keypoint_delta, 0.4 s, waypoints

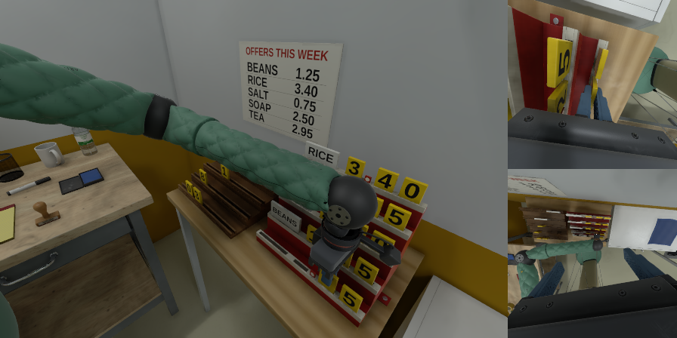R 211 -203 404, 0 100 0, 86 0 -51, 110. L 149 458 291, 0 100 0, -75 0 -66, 7. Camera 474, -1 53 85, 100 3 0

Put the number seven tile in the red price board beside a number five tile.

R500500500 L500505500505501505495501496
